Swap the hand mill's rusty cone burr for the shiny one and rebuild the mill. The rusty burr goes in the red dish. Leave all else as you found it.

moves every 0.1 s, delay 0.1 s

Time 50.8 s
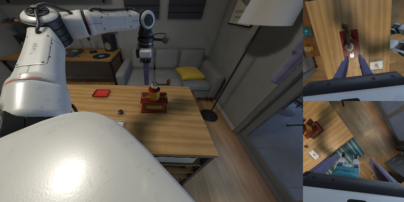C542 R563521274500600500569500427128e572469201 L498570374499600499500499400039e434506337 E547542

L522493506
L511501503
L503502502
hold
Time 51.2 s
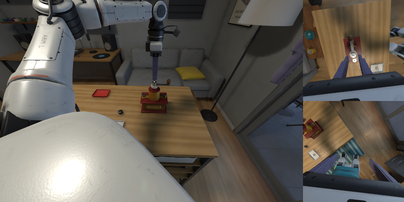C542 R563521274500600500569500428128e572469201 L505568375500600500500500400039e440504337 E547542

hold
hold
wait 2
L500512500
L500525499
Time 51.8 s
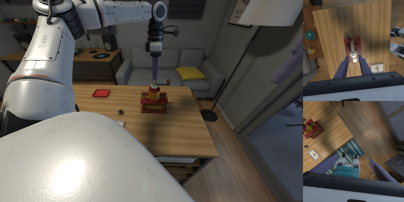C542 R563521274500600500569500427128e572470201 L505568375500600500500500400039e440505338 E547542

L500529500
L500525500
L499514500500499500500
hold
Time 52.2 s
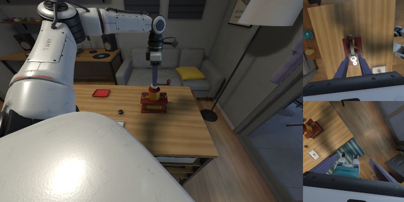C542 R563521274500600500569500427128e572470201 L504580375500600500500500400039e439508339 E547542

L500500500
L501500500500500500462
hold
hold
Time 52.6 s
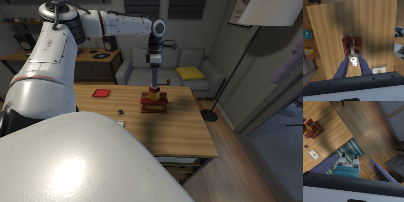C542 R563521274500600500569500427128e572470201 L505580375500600500501500400024e439508339 E547542

hold
hold
hold
L500492500
